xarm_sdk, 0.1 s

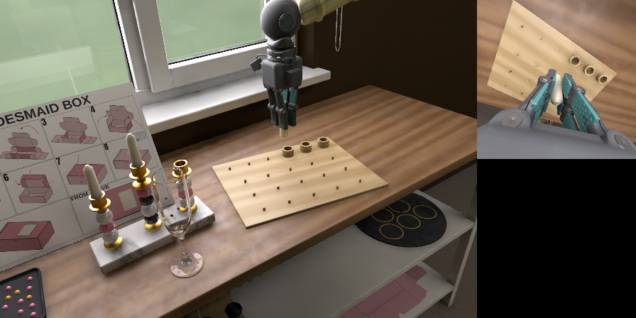R 682 -250 906, -1 0 -100, -26 -97 1, 14. Camera 207 423 1286, 59 -62 -51, -75 -65 -8
arm.set_servo_cartesian([682.3, -249.7, 905.5, 179.6, 0.4, -15.0])
arm.set_gripper_position(103)

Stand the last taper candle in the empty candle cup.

arm.set_servo_cartesian([691.7, -200.8, 920.0, 179.9, 0.4, -15.0])
arm.set_gripper_position(54)
